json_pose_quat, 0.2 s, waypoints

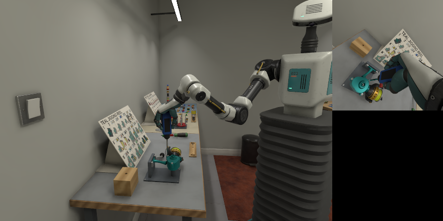R 605 -331 1040, -6 -10 -99, 72 -69 2, 35, tips 6 20 123, 23 68 124, 5 73 125, -12 78 121, -29 70 110. Base. Camera 1112 339 1300, -59 -78 -21, -79 61 -2
{"arm": {"position": [0.605, -0.331, 1.040], "rotation": [0.031, 0.918, 0.392, -0.048], "gripper": 0.035, "thumb": [0.006, 0.020, 0.123], "index": [0.023, 0.068, 0.124], "middle": [0.005, 0.073, 0.125], "ring": [-0.012, 0.078, 0.121], "little": [-0.029, 0.070, 0.110]}, "base": [0.000, 0.000, 0.000]}

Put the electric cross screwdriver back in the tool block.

{"arm": {"position": [0.603, -0.332, 1.037], "rotation": [0.030, 0.919, 0.390, -0.053], "gripper": 0.020, "thumb": [0.029, 0.064, 0.105], "index": [0.021, 0.054, 0.120], "middle": [0.004, 0.061, 0.122], "ring": [-0.014, 0.071, 0.120], "little": [-0.028, 0.069, 0.109]}}
